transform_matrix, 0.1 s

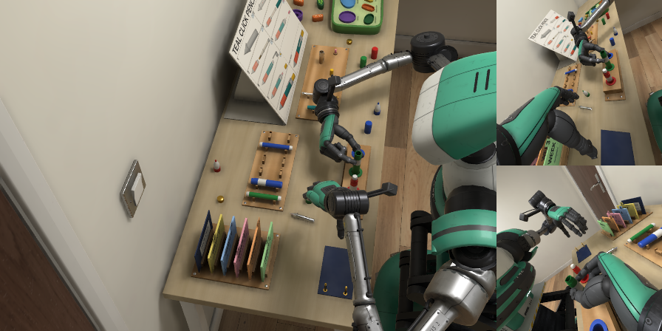R 351 -125 94, -83 49 -27, 51 86 0, 7, tips 16 30 124, 16 59 126, 6 45 64, -10 42 57, -22 42 51. L 389 86 137, 0 0 -100, -49 87 0, 96, tips 15 12 123, 21 -106 124, 4 -106 125, -13 -107 122, -28 -104 102. Base. Camera 352 859 1298, 18 -60 -78, -98 -21 -6
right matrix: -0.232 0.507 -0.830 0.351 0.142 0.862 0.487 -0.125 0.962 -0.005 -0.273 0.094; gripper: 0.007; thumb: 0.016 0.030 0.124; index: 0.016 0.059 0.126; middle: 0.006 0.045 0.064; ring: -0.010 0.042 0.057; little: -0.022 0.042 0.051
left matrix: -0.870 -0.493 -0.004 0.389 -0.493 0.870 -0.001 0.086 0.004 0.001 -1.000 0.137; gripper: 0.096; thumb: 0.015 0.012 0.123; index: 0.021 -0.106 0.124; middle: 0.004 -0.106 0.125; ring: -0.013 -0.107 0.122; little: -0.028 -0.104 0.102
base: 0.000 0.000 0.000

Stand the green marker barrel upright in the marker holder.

right matrix: -0.264 0.507 -0.820 0.351 0.162 0.862 0.481 -0.126 0.951 -0.006 -0.310 0.092; gripper: 0.000; thumb: 0.016 0.038 0.122; index: 0.017 0.051 0.123; little: -0.021 0.041 0.051
